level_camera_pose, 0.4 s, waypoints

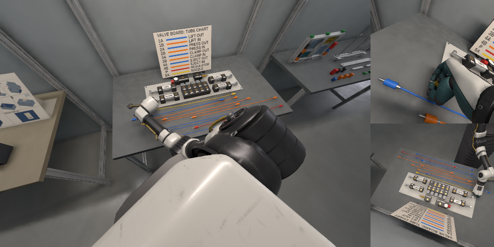R -260 699 493, -20 98 -5, -25 0 97, 0, tips 18 35 106, 19 52 108, 6 43 67, -10 40 60, -21 40 54. Base. Head -45 60. Camera 695, 0 87 50, 100 0 0
R435675373480598495475500597000t500500500i500500500m500500500r500500500l500500500 B500500500 E500500

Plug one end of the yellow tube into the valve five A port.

R433674373480598495475500597000t500502499i500498499m500501499r500502500l500501500
